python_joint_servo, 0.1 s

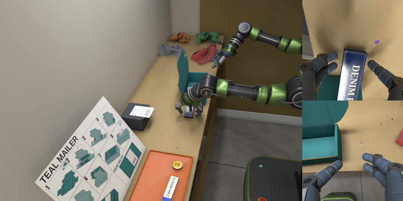R joints 14 -15 119 48 -81 61, 496 -219 966, 64 0 -77, 3 -100 3, 39, tips 0 -29 145, 12 27 146, -12 28 147. L joints 0 3 93 14 -50 -168, 576 154 887, 10 -36 -93, 99 16 5, 60, tips 0 39 145, 12 -38 147, -12 -38 147. Torso joints 725. Base. Camera 388 1133 1674, 30 -76 -58, -95 -30 -10
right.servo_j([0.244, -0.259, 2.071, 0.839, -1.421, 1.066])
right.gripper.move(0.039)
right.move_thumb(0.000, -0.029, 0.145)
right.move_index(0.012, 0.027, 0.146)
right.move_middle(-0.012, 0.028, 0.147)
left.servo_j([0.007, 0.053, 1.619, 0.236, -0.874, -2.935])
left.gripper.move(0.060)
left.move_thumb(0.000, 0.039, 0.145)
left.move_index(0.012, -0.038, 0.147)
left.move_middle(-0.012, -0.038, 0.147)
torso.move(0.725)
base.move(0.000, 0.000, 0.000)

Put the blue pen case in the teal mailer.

right.move_index(0.012, 0.028, 0.146)
right.move_middle(-0.012, 0.028, 0.146)
left.gripper.move(0.051)
left.move_thumb(0.000, 0.034, 0.145)
left.move_index(0.012, -0.033, 0.147)
left.move_middle(-0.012, -0.033, 0.147)
